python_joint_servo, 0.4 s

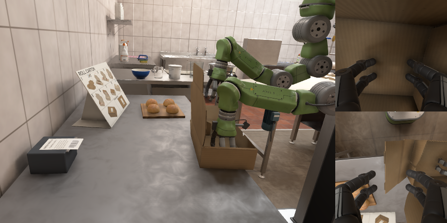R joints 9 -22 73 73 120 154 21, 481 -243 136, 17 6 -98, 5 100 7, 65, tips 18 -41 142, 18 40 143, -18 42 143, -18 -41 143. L joints -19 0 58 37 39 -117 -36, 527 46 -7, 1 0 -100, 6 100 0, 66, tips 18 41 142, 18 -40 142, -18 -41 142, -18 42 142. Torso joints 709. Base. Camera 846 730 404, -14 -93 -33, -99 13 5
right.servo_j([0.162, -0.378, 1.274, 1.273, 2.099, 2.683, 0.373])
right.gripper.move(0.065)
right.move_thumb(0.018, -0.041, 0.142)
right.move_index(0.018, 0.040, 0.143)
right.move_middle(-0.018, 0.042, 0.143)
right.move_ring(-0.018, -0.041, 0.143)
left.servo_j([-0.328, 0.008, 1.016, 0.644, 0.681, -2.040, -0.622])
left.gripper.move(0.066)
left.move_thumb(0.018, 0.041, 0.142)
left.move_index(0.018, -0.040, 0.142)
left.move_middle(-0.018, -0.041, 0.142)
left.move_ring(-0.018, 0.042, 0.142)
torso.move(0.709)
base.move(0.000, 0.000, 0.000)

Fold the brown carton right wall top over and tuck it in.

right.servo_j([0.246, -0.393, 1.304, 1.254, 2.106, 2.694, 0.309])
right.move_index(0.018, 0.041, 0.143)
right.move_middle(-0.018, 0.041, 0.143)
left.servo_j([-0.327, 0.014, 0.996, 0.638, 0.673, -2.023, -0.631])
left.move_thumb(0.018, 0.040, 0.142)
left.move_index(0.018, -0.041, 0.143)
left.move_middle(-0.018, -0.041, 0.143)
left.move_ring(-0.018, 0.040, 0.143)
torso.move(0.708)
